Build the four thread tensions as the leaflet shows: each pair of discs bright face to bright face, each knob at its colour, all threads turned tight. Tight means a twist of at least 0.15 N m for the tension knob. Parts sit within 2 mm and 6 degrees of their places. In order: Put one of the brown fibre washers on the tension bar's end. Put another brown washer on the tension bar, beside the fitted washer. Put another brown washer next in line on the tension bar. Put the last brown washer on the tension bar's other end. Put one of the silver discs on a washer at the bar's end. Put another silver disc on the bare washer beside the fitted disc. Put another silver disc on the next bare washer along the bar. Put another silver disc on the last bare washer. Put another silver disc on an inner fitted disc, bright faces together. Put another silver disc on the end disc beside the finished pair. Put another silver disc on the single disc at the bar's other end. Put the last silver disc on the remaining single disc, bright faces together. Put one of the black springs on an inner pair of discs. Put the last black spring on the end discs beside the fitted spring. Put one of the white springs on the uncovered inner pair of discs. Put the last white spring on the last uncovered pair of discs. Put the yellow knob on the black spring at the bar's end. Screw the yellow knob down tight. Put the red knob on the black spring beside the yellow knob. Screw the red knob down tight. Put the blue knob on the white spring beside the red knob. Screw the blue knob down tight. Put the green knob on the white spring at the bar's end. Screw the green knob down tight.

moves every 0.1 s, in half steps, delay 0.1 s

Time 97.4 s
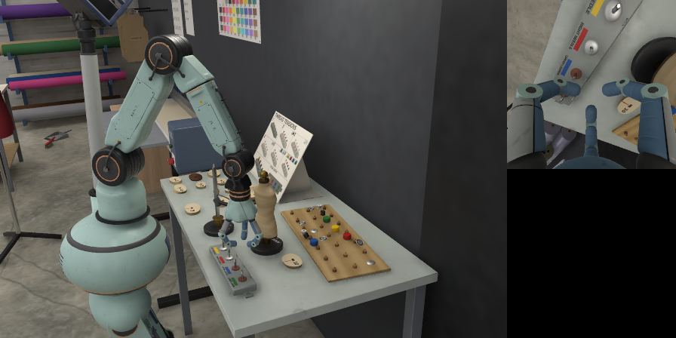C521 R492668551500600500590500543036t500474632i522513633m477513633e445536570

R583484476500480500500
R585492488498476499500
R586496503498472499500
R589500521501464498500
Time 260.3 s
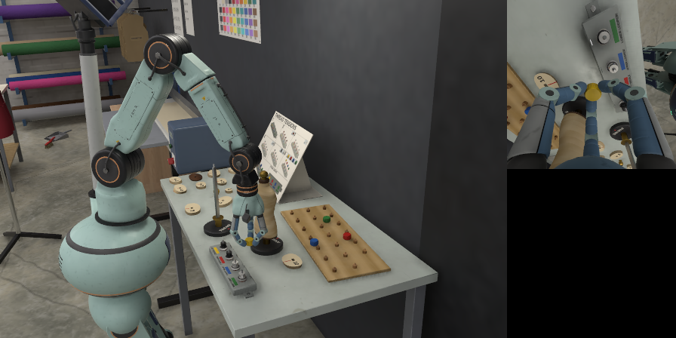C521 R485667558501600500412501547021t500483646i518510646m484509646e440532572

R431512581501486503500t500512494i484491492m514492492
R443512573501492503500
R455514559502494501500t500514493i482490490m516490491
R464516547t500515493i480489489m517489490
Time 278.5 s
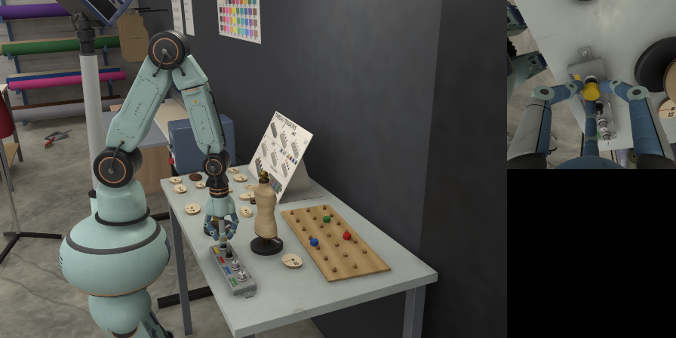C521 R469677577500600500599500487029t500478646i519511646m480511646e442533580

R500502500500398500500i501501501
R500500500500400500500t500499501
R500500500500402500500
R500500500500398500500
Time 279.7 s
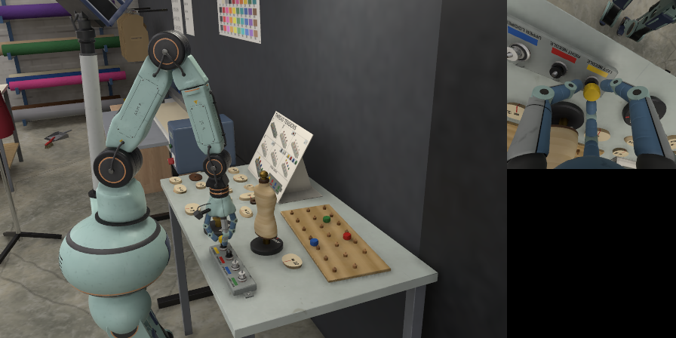C521 R469677577500600500445500584031t500476647i520512647m480511646e442533581

R500500500500398500500
R500500500500406500500
R500500500500440500500
R500500500500480500500
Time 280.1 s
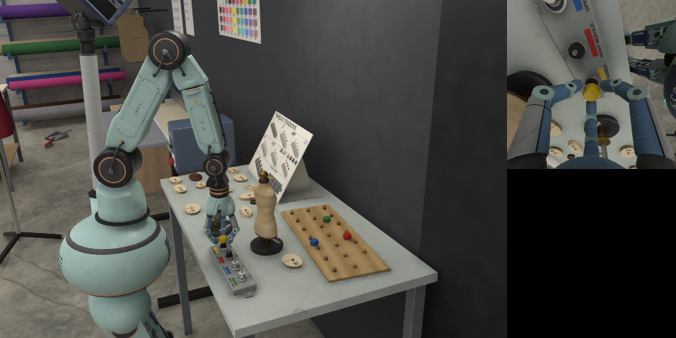C521 R469677577500600500410500544031t500476647i520512647m480511646e442533581

hold
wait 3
R500502500
hold
hold
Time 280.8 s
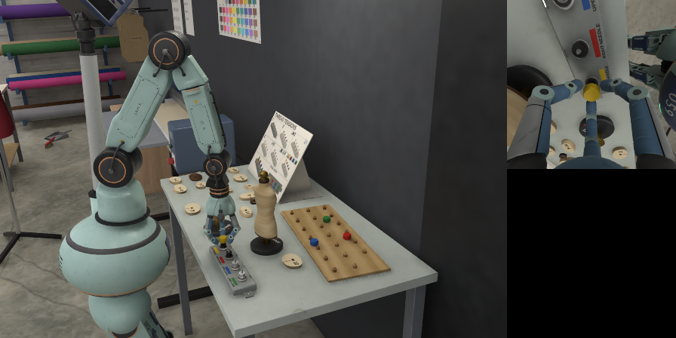C521 R469678577500600500410500543031t500476647i520512647m480511646e442533581

hold
R500500500500502500500t500506500i496497500m504498500
R500500500500504500500
R500500500500508500500t500506500i496497500m504498500
R500500500500518500500t500501499i495497500m501500500
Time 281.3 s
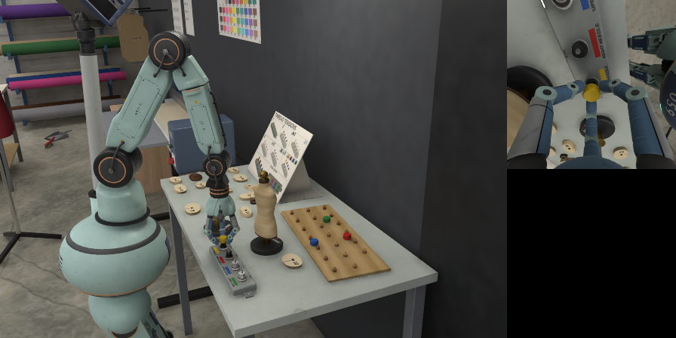C521 R469678577500600500411500545025t500481647i518510647m482510647e442533581

R500500500500550500500t500507497i492496497m507496497
R500500500500582500500t500513494i485492492m515491492
R500500500500598500500t500516492i481490488m518488489
R500500500500600500500t500517491i480490487m519487488
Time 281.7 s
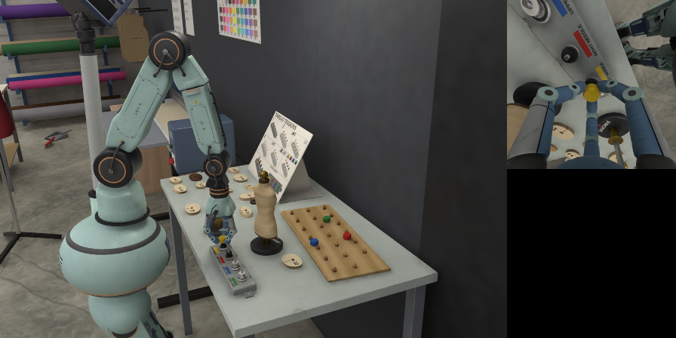C521 R469678577500600500447500585021t500483646i516508647m484510646e442533581

R502500501500600500500t500516492
R502498501500600500500
R502498501498600499500m518487489
R502500501498600499500
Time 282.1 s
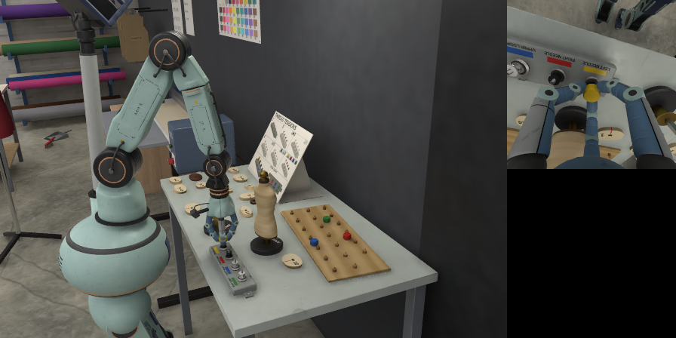C521 R469678577500600500518500598020t500483646i516509646m484510646e443533581

R502498501500602500500
R502498501500602500500
R502500501500600500500
R502498501500600500500
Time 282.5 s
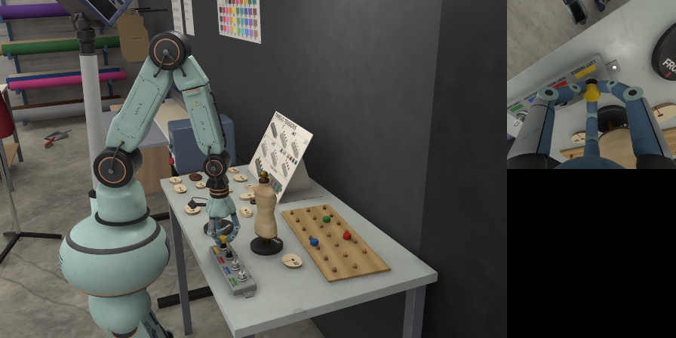C521 R469678577500600500581500558020t500483646i516508646m484510646e443533581

R503498499500600500500i480492488m517487489
R503498499500600500500
R501498498500600500500
R501498498498602499500
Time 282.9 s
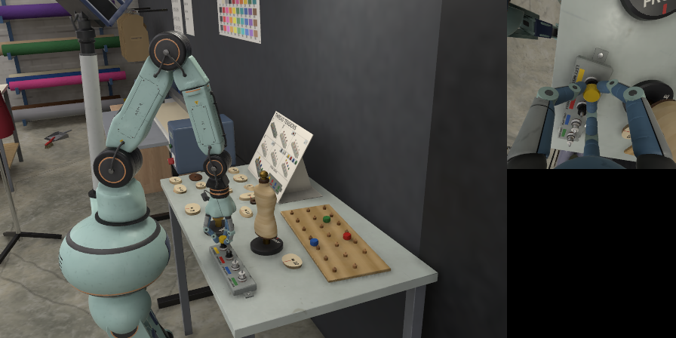C521 R469678577499600500600501497020t500483646i516509646m484510646e443533581

R501498498498600499500
R501498498501600498500
R501498498501602498500
R501498498500592500500
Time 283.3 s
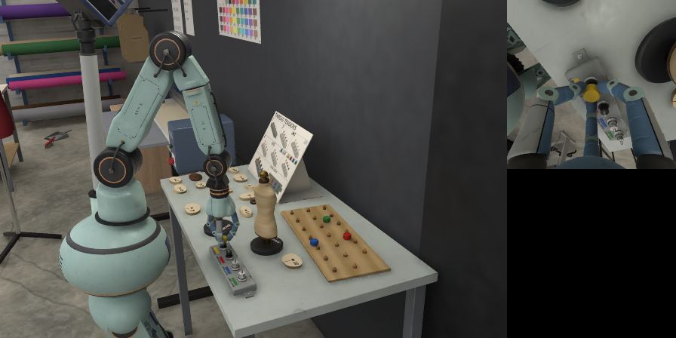C521 R469678577500600500563500423020t500483646i516509646m484510646e443533581

R501498498500560500500
hold
hold
hold
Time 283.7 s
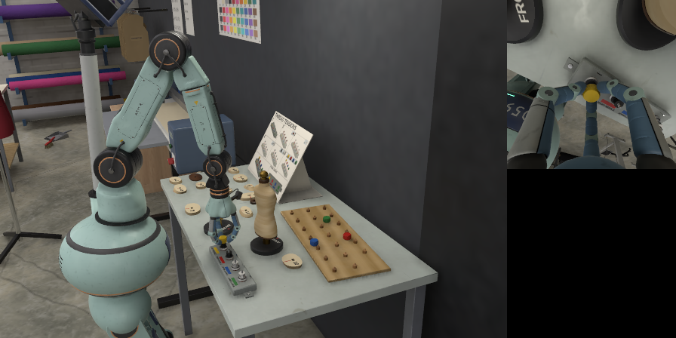C521 R469678577500600501541501409020t500483646i516509646m484509646e443533580

Rt500508496i489496495m509493495
R499498497498494499500t500499500i499500500m501500500
R499498497500490500500t500498500i502501500m498501500
R500500500500482500500t500497500i503502500m497502500
R500500500500450500500
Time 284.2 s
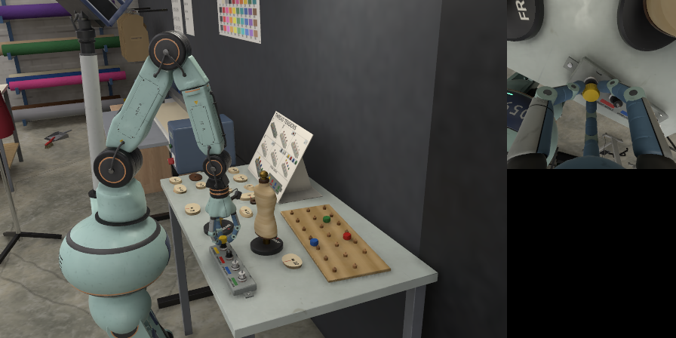C521 R469678577500600500545500411025t500480647i517510646m482510646e443533580

R500500500500416500500
R500500500500402500500
R500500500500400500500t500499500i501501500
R500500500500400500500t500498500
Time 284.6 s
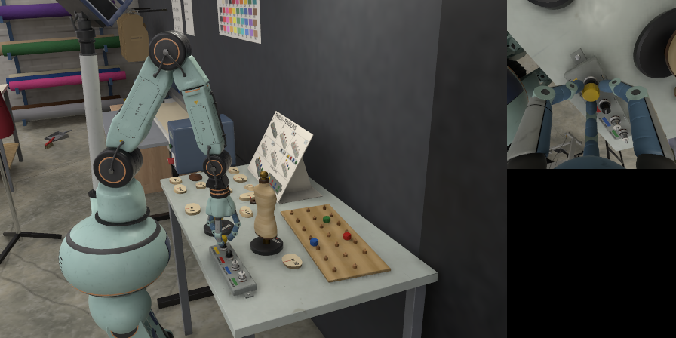C521 R469678577500600500592500461029t500478647i519511646m480511646e443533581

R500500500500400500500i501501500
R500500500500400500500m499501500
R500500500500400500500
R500500500500402500500
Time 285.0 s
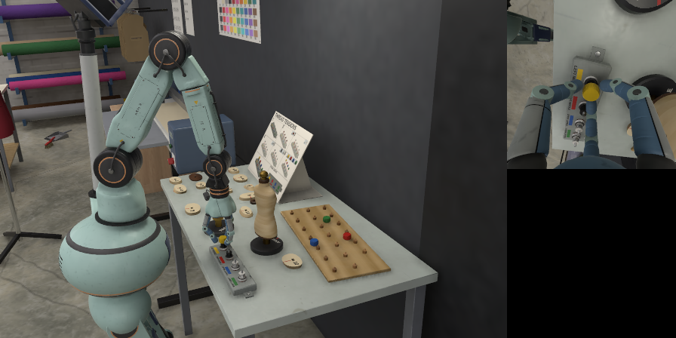C521 R469678577500600500594500535031t500476647i520512646m480512646e442533581

R500500500500402500500
R500500500500398500500
R500500500499400502500
R500500500499402502500
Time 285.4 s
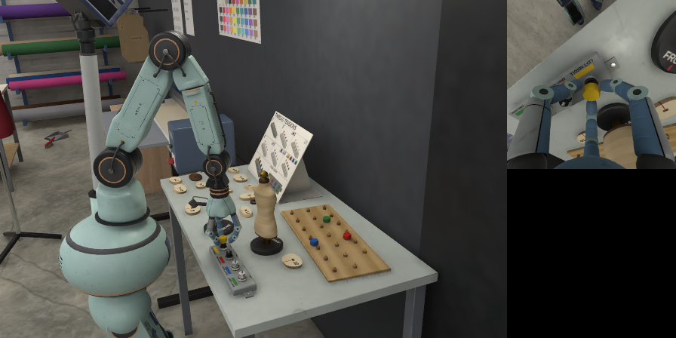C521 R469678577500600500553500585031t500476647i520512646m479512646e443533581

R500500500500402500500
R500500500500400500500
R500500500500398500500
R500500500500400500500
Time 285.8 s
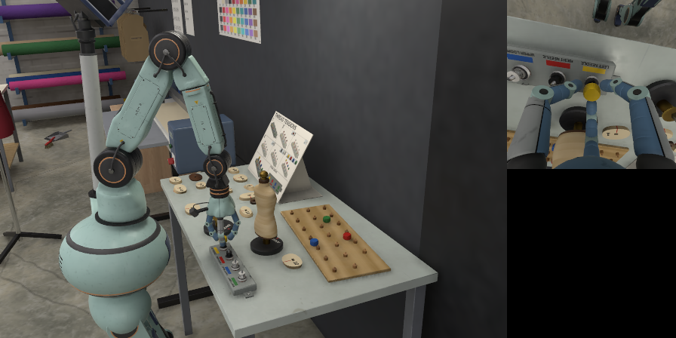C521 R469678577500600500472500596031t500476647i520512646m479512646e443533581

R498500499500400500500
R500500500500402500500
R500500500502406501500
R500500500500440500500
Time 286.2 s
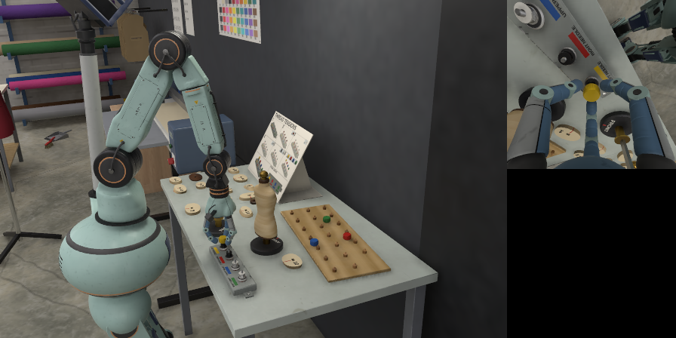C521 R469678577500600500415500553031t500476647i520512646m479512646e443533581

R500500500500480500500
hold
hold
R500500500500502500500t500505500i496498500m503498500
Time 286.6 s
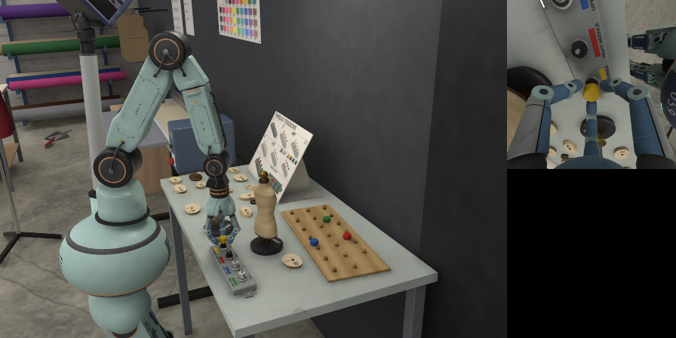C521 R469678577500600500411500545031t500476647i520512646m479512646e443533581

R500500500500504500500
R500500500500508500500t500505500m503498501
R500500500500518500500t500505500i501500500m504498500
R500500500500550500500t500500499i501500500m504498500
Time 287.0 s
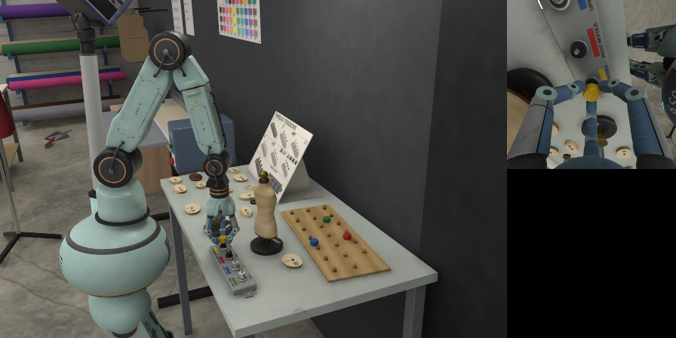C521 R469678577500600500413500549025t500480647i518510647m482511647e442533581

R500500500500582500500t500503498i496498498m503498498
R500500500500596500500t500509496i489494495m509493495
R500500500500600500500t500515493i483490491m515489490
R500500500500600500500t500517492i480489489m518487489
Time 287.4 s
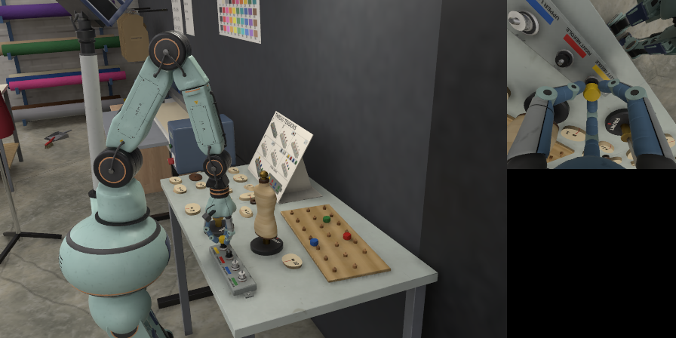C521 R469678577500600500465500594021t500482646i517509646m485510646e443533581

R500500500500598500500
R500500500500598500500
R500498500500598500500
R500498500500600500500
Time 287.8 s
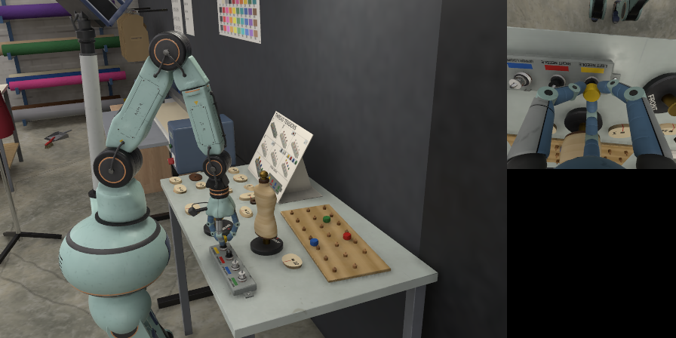C521 R469678577500600500537500593020t500482646i516509646m485510646e443533580

R500500500500598500500
R500500500500596500500
R500500500500600500500
R500498500500600500500
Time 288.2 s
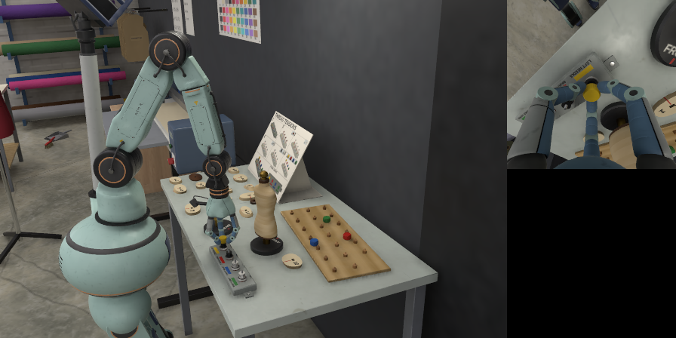C521 R469678577500600500585500552020t500482646i516509646m485509646e443533580

R500498500500600500500
R502500501500598500500
R502500501500598500500
R500498500500598500500
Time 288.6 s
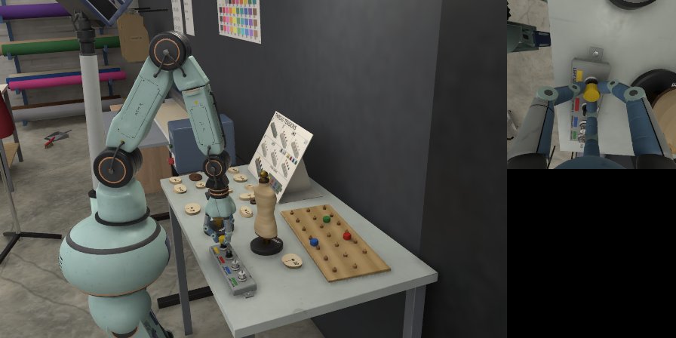C521 R469678577500600500596500472020t500482646i516509646m484509646e443533581

R500498500500600500500i483489490m517487489
R501500498500600500500
R501500498500592500500
R500498500500556500500
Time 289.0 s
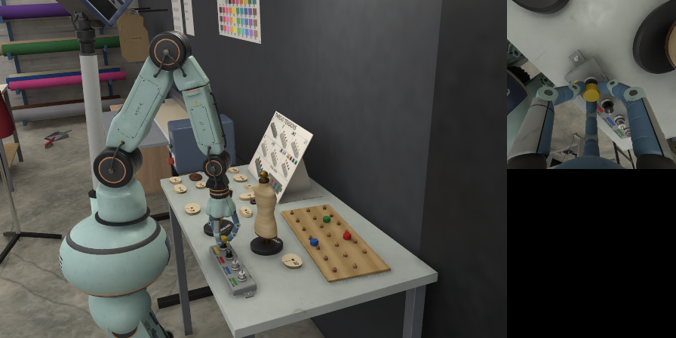C521 R469678577500600501553500415020t500482646i516509646m484509646e443533580

R500498500500522500500
Rt500514494i485490492m514489492
Rt500512495i488492494m511490494
hold
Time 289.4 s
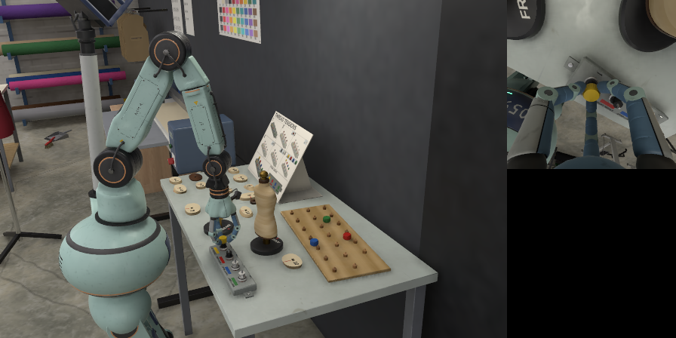C521 R469678577500600501544501410021t500482647i516509646m484509646e443533580

R500500500
R500500500500498500500t500506497i494496497m506495497
R500500500500496500500t500501500i499500500m501500500
R500500500500494500500t500498500i502501500m498501500
R500500500500490500500t500496500i504502500m497502500
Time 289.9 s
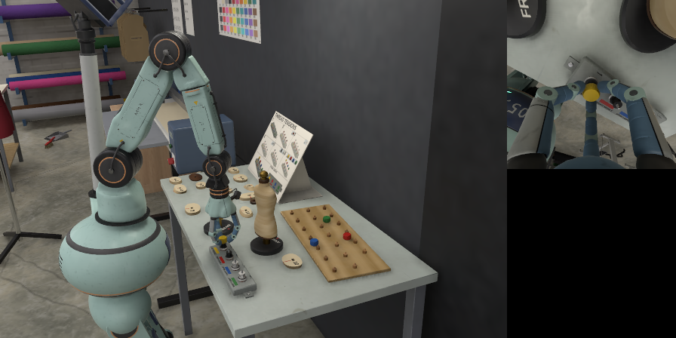C521 R469678577500600501548501412025t500480647i517510646m482510647e443533580

R500500500500468500500
R500500500500434500500i502500500
R500500500500410500500t500499500i501500500m499501500
R500500500500400500500i500501500
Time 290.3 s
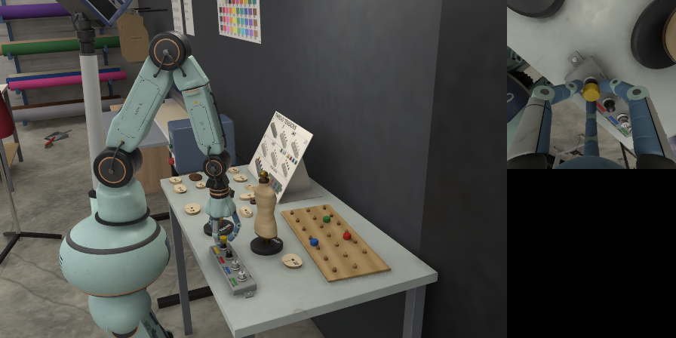C521 R469678577500600500585500447030t500477647i520511646m480511647e443533580

R500500500500402500500
R500500500500400500500i501501501
R500500500500402500500
R500500500500404500500
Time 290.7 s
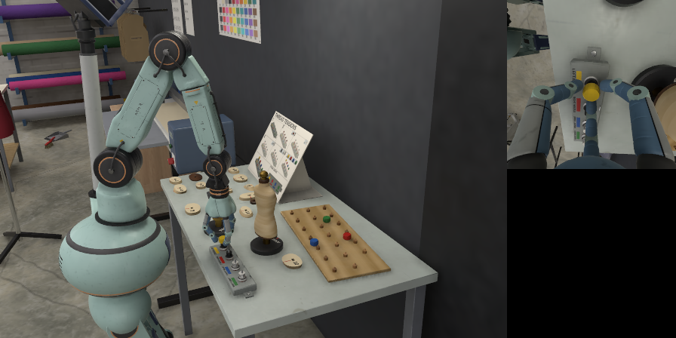C521 R469678577500600500599500510031t500477647i521512647m480511647e443533581

R500500500500402500500
R500500500500402500500
R500500500500404500500
R500500500500400500500
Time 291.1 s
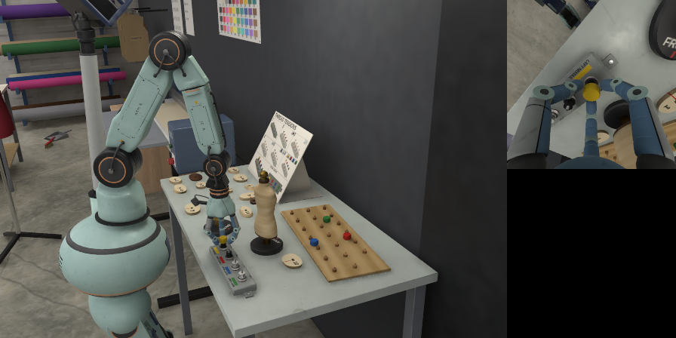C521 R469678577500600500559500581031t500477647i521512647m480511647e443533581

R500500500500402500500
R500500500500402500500
R500500500500402500500
R500500500500402500500
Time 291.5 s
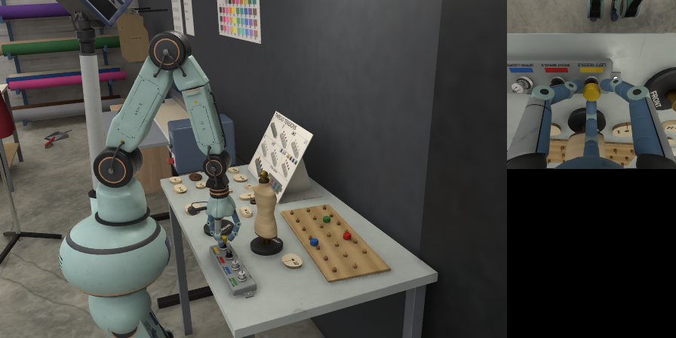C521 R469678577500600500490500599031t500477647i521512647m480511647e443533581

R500500500500402500500
R500500500500400500500
R500500500500402500500
R500500500500400500500
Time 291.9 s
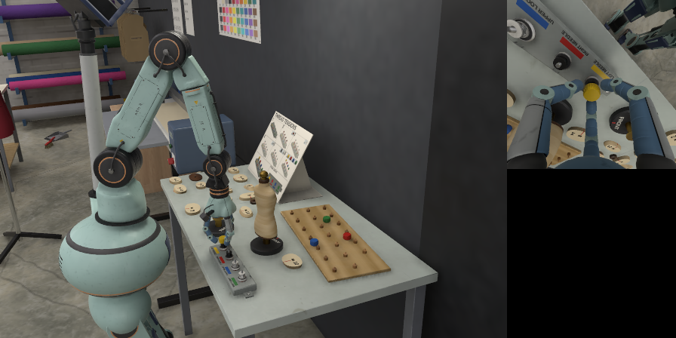C521 R469678577500600500425500566031t500477647i521512647m480511647e443533581

R500500500500424500500
R500500500500464500500
hold
hold
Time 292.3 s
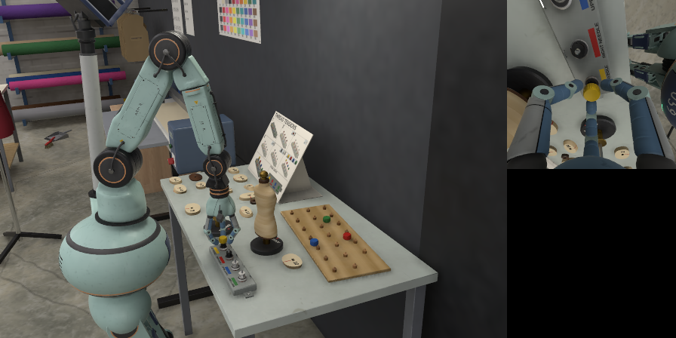C521 R469678577500600500411500545031t500477647i521512647m480511647e443533581

R500500500500502500500t500506500i495497500m504498500
R500500500500504500500
R500500500500510500500t500506500i494497500m504498500
R500500500500518500500t500501500i494497500
R500502500500548500500t500507497i492495496m507496497
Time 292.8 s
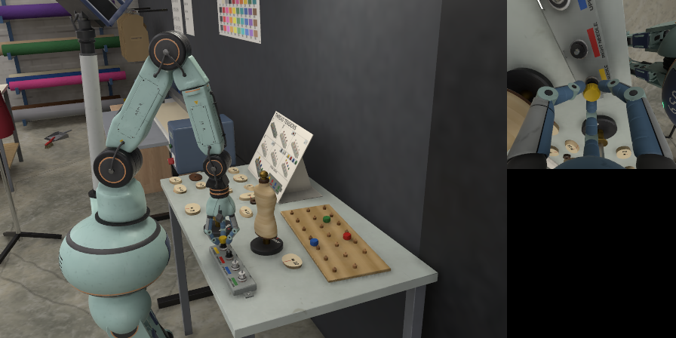C521 R469678577500600500413500550023t500481647i517510648m483510647e442533581

R500502500500582500500t500513494i484491491m515491492
R500500500500596500500t500516492i480490488m518488489
R500500500500598500500t500517491i479489487m519488488
R500500500500598500500
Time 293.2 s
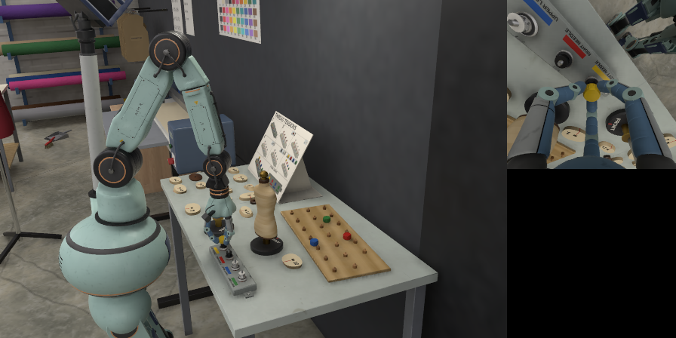C521 R469678577500600500456500590020t500482647i516509647m484510646e443533581

R500500500500598500500
R500500500500600500500t500516492
R502498501500600500500
R502500501500598500500
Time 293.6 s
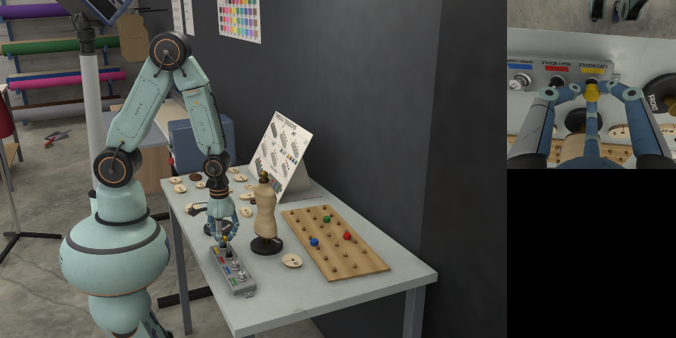C521 R469678577500600500537500593020t500483646i516509647m484510646e443533580

R502500501500598500500
R502498501500598500500
R502500501500598500500
R502500501500600500500
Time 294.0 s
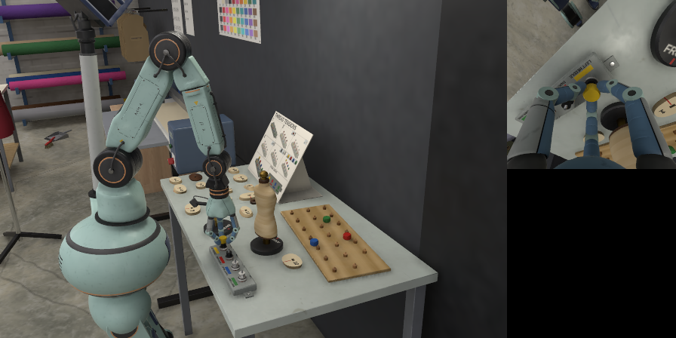C521 R469678577500600500590500544020t500483646i516508647m484509646e443533580

R502498501500600500500i479490487m518487489
R501500498500598500500
R501500498500598500500
R501498498500600500500
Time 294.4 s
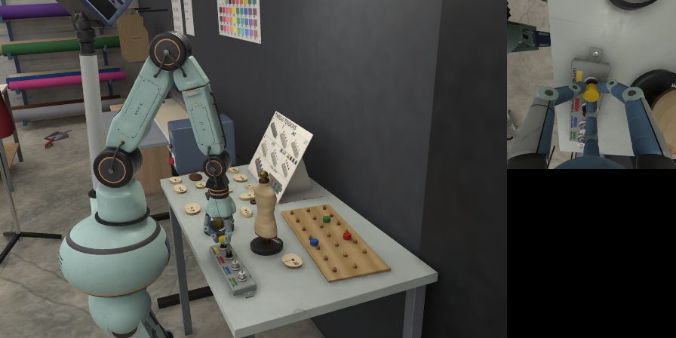C521 R469678577500600500598500479020t500482646i516509647m484509646e443533580

R501498498500598500500
R500500500500598500500
R500500500500592500500
R501498498500558500500
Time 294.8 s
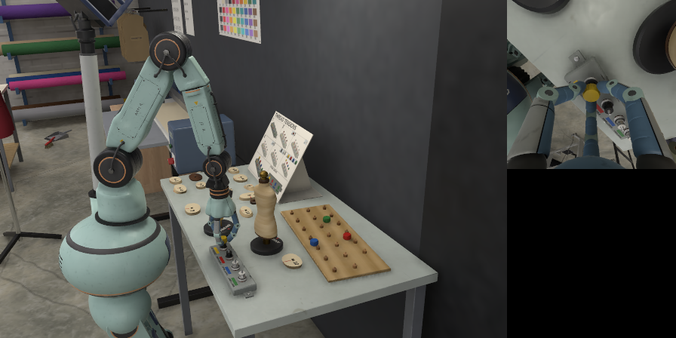C521 R469678577500600501559501419020t500482646i515509646m484509646e443533580

R501498498498520499500
hold
R500500500500500500500
hold
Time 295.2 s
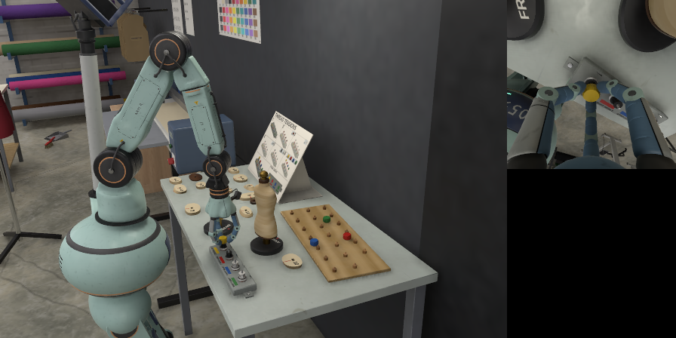C521 R469678577500600500544500410020t500482647i515509646m484508646e443533581

hold
R500498500500498500500t500513494i485492492m515491492
R501498498500494500500t500504499i495497498m505497498
R501500498500490500500t500499500i501500500m499500500
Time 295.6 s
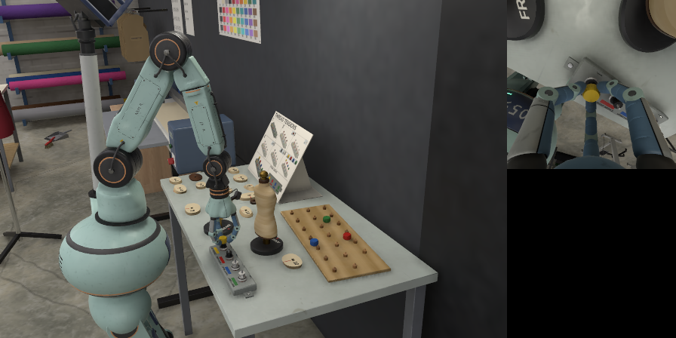C521 R469678577500600500546500411021t500482647i516509647m483508646e443533581

R500500500500482500500t500497500i503502500m498502500
R500500500500452500500t500496499i504502499m497503499
R498500499500418500500m498502500
R500500500500402500500i502501500m498501500
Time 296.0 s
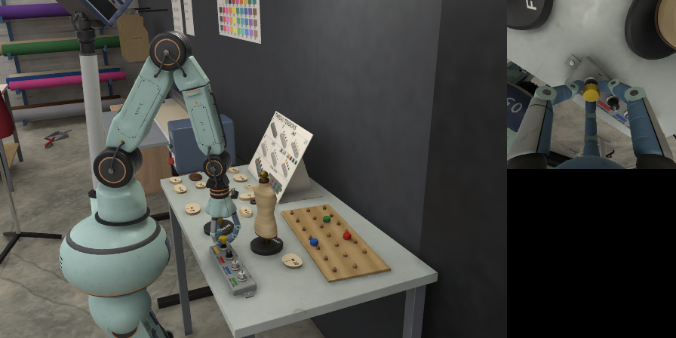C521 R469678577500600500567500426028t500478647i518511646m481510646e443533581

R500500500500402500500t500499500m499501500
R500500500500402500500m500501500
R500500500500402500500i501500500
R500500500500400500500
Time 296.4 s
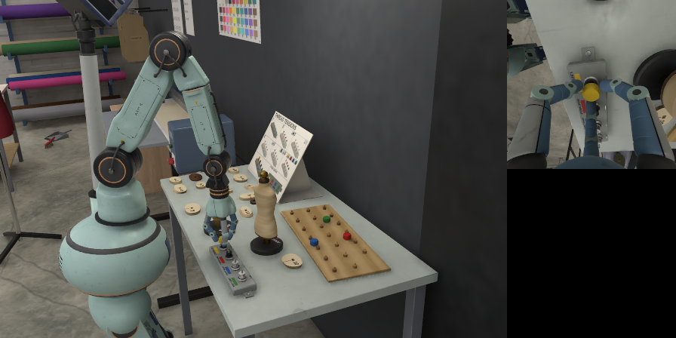C521 R469678577500600500600500501031t500477646i520512646m480512646e443533581

R500500500500402500500
R500500500500402500500
R500500500500402500500
R500500500500400500500
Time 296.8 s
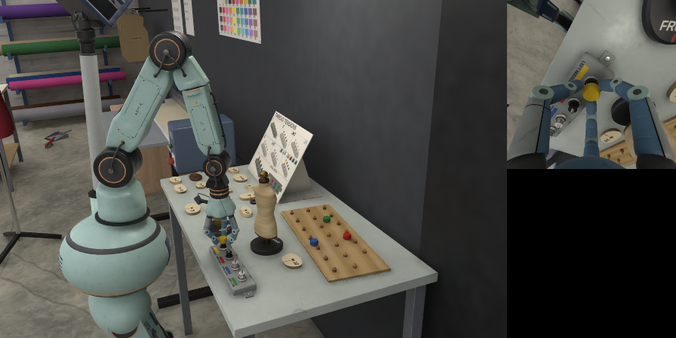C521 R469678577500600500573500568031t500477646i521511646m480512646e443533581

R500500500499400502500
R500500500499400502500
R500500500500400500500
R500500500500400500500
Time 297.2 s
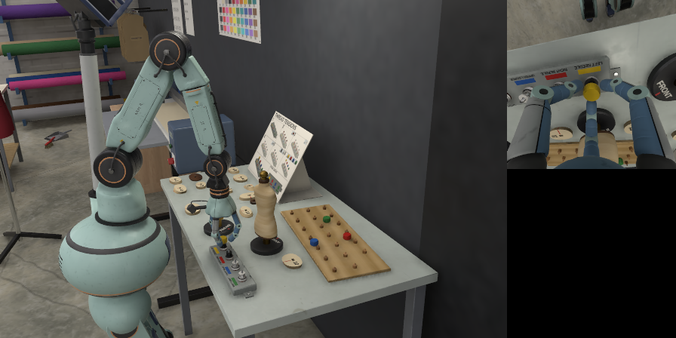C521 R469678577500600500506500600031t500477646i521511646m480512646e443533581

R500500500500402500500
R500500500500400500500
R500500500500400500500
R500500500500402500500
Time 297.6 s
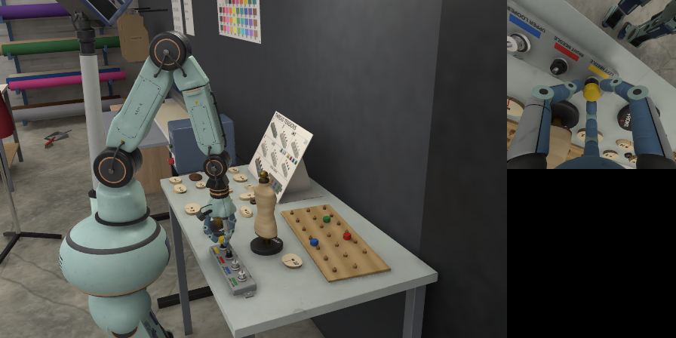C521 R469678577500600500444500583031t500477646i521511646m480512646e443533581

R500500500500408500500
R500500500500442500500
R500500500500480500500
hold
